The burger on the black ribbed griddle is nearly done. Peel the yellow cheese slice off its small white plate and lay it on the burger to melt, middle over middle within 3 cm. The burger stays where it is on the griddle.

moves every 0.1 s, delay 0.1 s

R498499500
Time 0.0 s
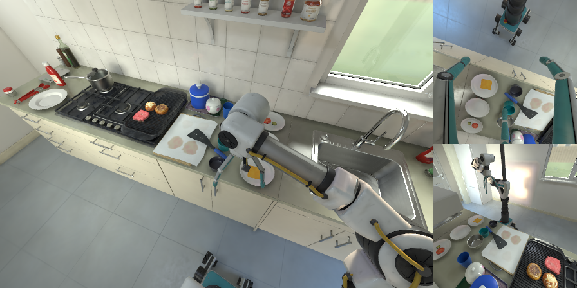C551 R520638330500600500414500551175t500404700i583548700m417548700e579582263

R504509506500499499500t500506500i495497500m505497500
R513524516500497499500t500512500i490494500m510494500
R522538526499495498500t500511500i490494500m510494500
R527544531499494499500t500511500i491495500m509495500e514526519
R528545532499494498500t500511500i490495500m510495500e512526518
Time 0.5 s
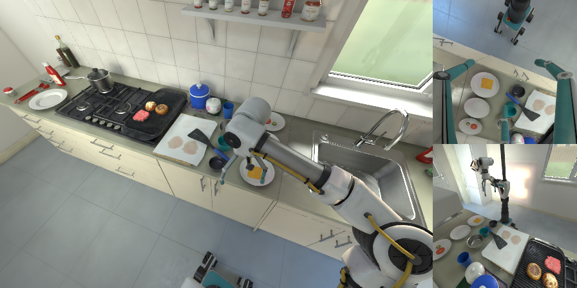C551 R526648337501600499412501547150t500419700i571541700m429541700e582589267

R527545530500494498500t500511500i491495500m509495500e511526517
R527545530500494498500t500511500i491495500m509495500e510528518
R527546531500493498500t500511500i491494500m509494500e509529518
R527545531500493498500t500505500e507529518
R527545531500493497500t500521499i473485499m527485499e505529517
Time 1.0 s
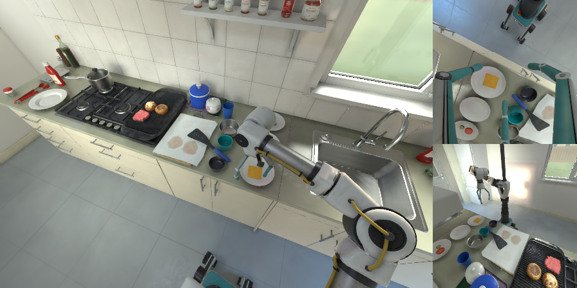C551 R539668351503600498408504538115t500436700i556532700m444532700e586600275

R526545530500493497500t500502500i498499500m502499500e503530518
R526546531500492497500e501532519
R526546530500493497500e500533519
R526546529500494498500e498531518
R525545528500496498500t500499500e497531516
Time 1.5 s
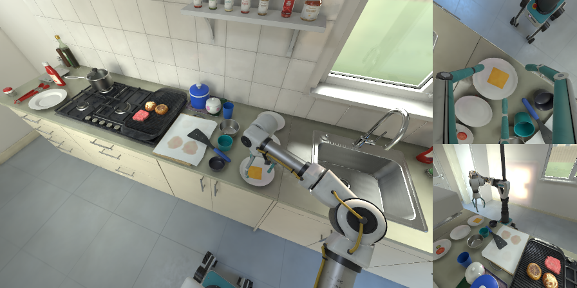C551 R551688364507600497404508529110t500439700i553531700m447531700e586613283

R522544526501496499500
R520543524501496498500
R519542522501496498500
R514532516
R508518509
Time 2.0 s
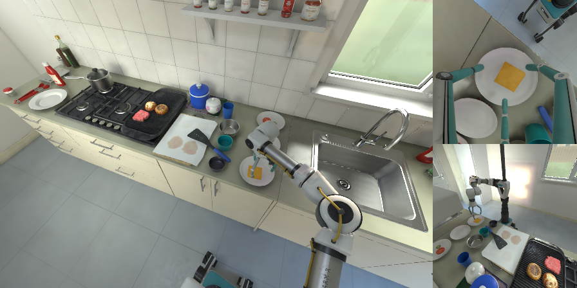C551 R560707374509600498403509523110t500438700i553531700m447531700e584626289

hold
hold
R498499499500500500500
hold
hold
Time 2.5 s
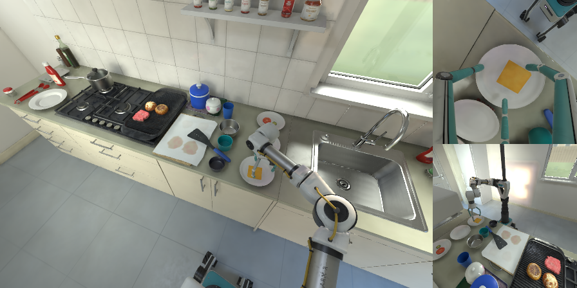C551 R561708375509600498403509523110t500438700i553531700m447531700e584627289

hold
hold
hold
R498498499
R497498499
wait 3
R499500499
R498507499
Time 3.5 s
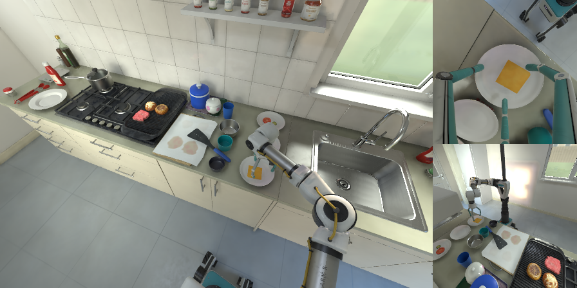C551 R561708375509600498403509523110t500438700i553531700m447531700e584627289

R497515498e499507503
R497521498e500509502
R498520498
R498516499
R499513499
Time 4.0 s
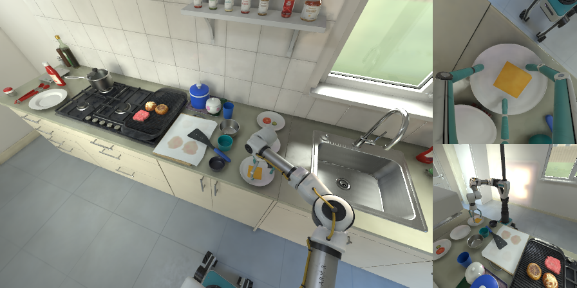C551 R561716375509600498403509523110t500438700i553531700m447531700e585631290

R499509500
hold
hold
R499501499t500502500i498499500m502499500
R499501499500500500500t500508500i493496500m507496500
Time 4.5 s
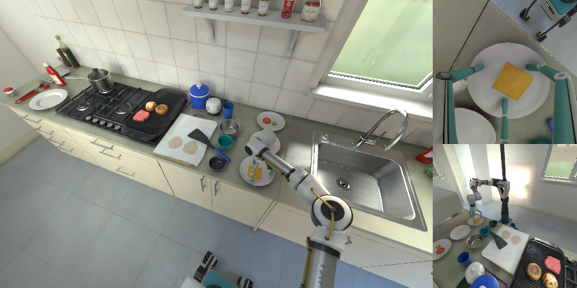C551 R561718375509600498403509523110t500438700i553530700m447530700e585632290

R499501499500500501500t500511500i489494500m510494500
R500501499500500502500t500511500i489494500m511494500
R500501499501500503500t500512500i489494500m511494500
R500501499501500503500t500512500i489494500m511494500
R500501499t500510499i489494500m511494500
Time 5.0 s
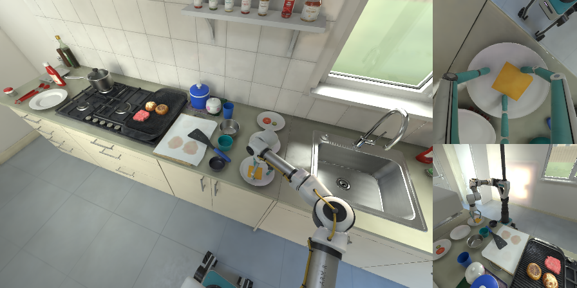C551 R561718375505600499403505523076t500458700i540523699m460522699e587632289

R499501499500500501500t500505500m505498500
Rt500502500i495498500m505498500
Rt500501500i495498500m505498500
hold
Rt500502500m503499500
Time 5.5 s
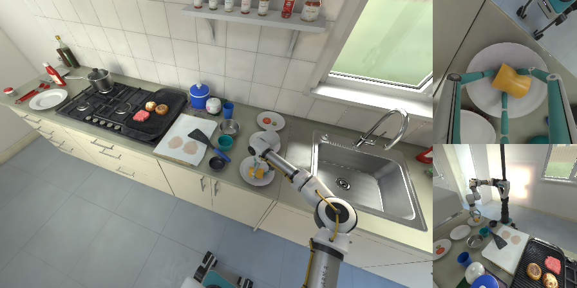C551 R561718375504600499403504523063t500464699i533518699m466519699e588633289

Rt500510498i488494498m511495498
Rt500516496i480489495m520490495
Rt500496501i501501501m500500501
hold
Rt500490502i511507502
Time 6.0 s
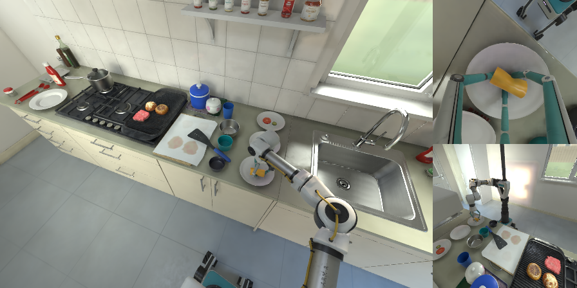C551 R561718375504600499403504523051t500466699i526515699m473515699e588633289

Rt500514501i501501500m499501500
R499500500t500513502i495498499m505499499
Rt500514501i491497499m507499499
Rt500516499m507500499
Rt500517498i507503501m493503501
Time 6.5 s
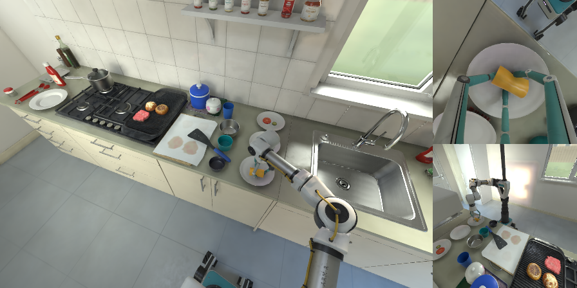C551 R561718375504600499403504523034t500484701i522515698m477516698e588633289

Rt500517497
Rt500517497i508503501
Rt500503499i500501500m500500501
Rt500493501i495499499m504499499
Rt500490502i493498499m506499499
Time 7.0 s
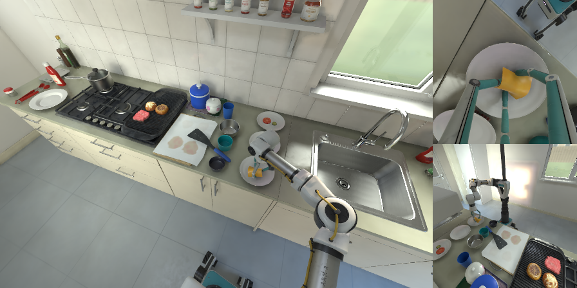C551 R561718375504600499403504523033t500499698i528518699m471518699e588633289

Ri504501501m497501501
hold
Ri505502501m495501501
Ri498500500m500501500
Ri495499500m503500500
R499500500501500503500i494498499m504500499
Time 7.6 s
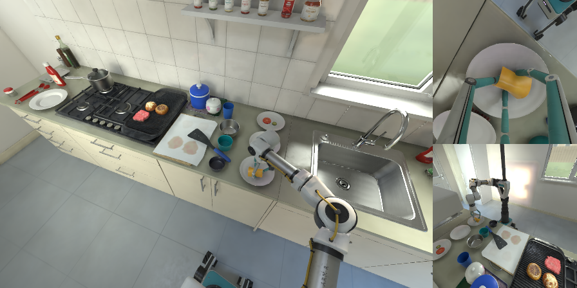C551 R561718375504600499403504523037t500494700i530518699m470518699e588633289

R501498499502500510500m505499499
R503497498504500517500i499500500m503500500
R505497498505500521500i507502501m494501501e533514482
R504497498506500523500e533515481
R504497499506500523500e530519482
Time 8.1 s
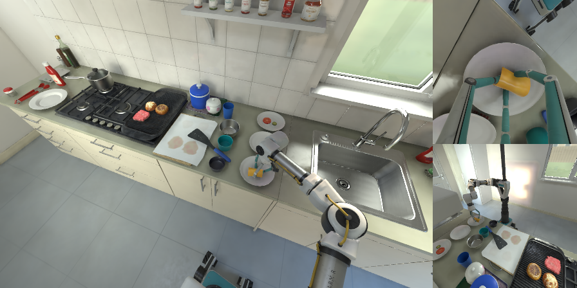C551 R561718375485599503404485523037t500494700i529517699m471518699e598636283

R503497498505500523500
R504496498505500523500
R504496498506500523500
R505497498506500523500
R505497498506500523500
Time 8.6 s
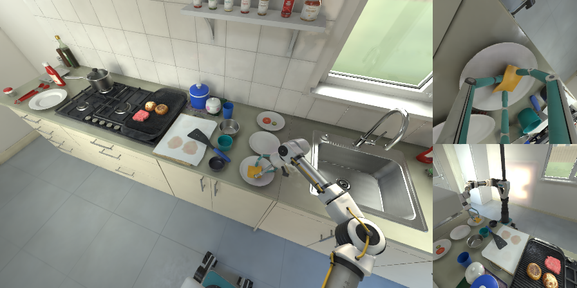C551 R560716374453588511415452520040t500494700i532518699m468519699e610646274

R505498498505500523500
R503498499505500520500e508526492
R502499499503500513500
hold
hold
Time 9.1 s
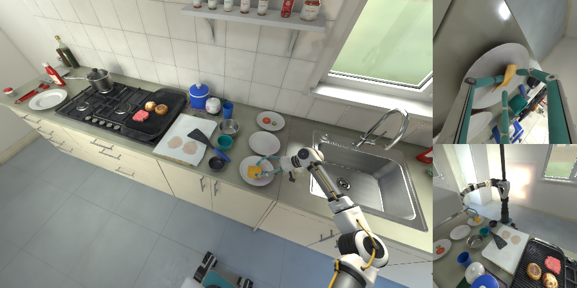C551 R560714375431570517432429516040t500494700i532518699m468519699e613655270

hold
hold
Ri493496501m507496501
Ri495498502m505497502
Ri495497502m505497502
Ri494496501m506496501
